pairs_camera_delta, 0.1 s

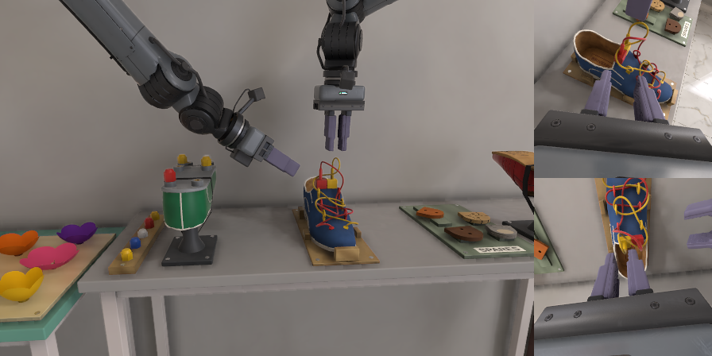R 147 -71 759, -1 97 25, -99 2 -14, 17. L 42 -25 736, 78 47 41, 35 22 -91, 34. Base. Camera 311, -2 -97 -24

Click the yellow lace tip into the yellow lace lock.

R: position x=+17 y=-11 z=-15 rotation rx=+0.9 ry=-8.5 rz=+2.9 grip=+23 | L: position x=-5 y=-23 z=-25 grip=+6 | base forward=+0 left=+0 turn_left=+0.0
